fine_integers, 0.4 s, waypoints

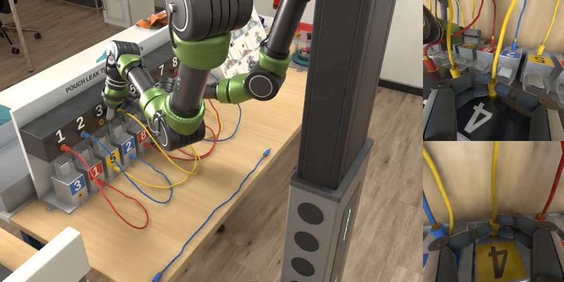R 559 -180 27, 28 17 -95, -11 98 14, 5, tips 0 -10 125, 12 13 130, -12 13 131. L 577 -25 204, 24 -38 -90, 6 93 -37, 5, tips 0 10 125, 12 -11 130, -12 -13 131. Base. Camera -337 856 971, 45 -68 -58, -85 -53 -2
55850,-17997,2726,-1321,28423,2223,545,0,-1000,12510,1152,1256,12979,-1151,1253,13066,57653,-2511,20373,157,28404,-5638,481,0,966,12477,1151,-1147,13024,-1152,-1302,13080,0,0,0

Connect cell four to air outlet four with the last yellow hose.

56091,-18035,2734,-1288,28450,2253,3417,0,-2799,13060,1152,2429,13048,-1151,2317,13001,57800,-2534,20279,115,28403,-5633,3154,0,2538,12978,1151,-2312,13014,-1152,-2260,13014,11,-1,0
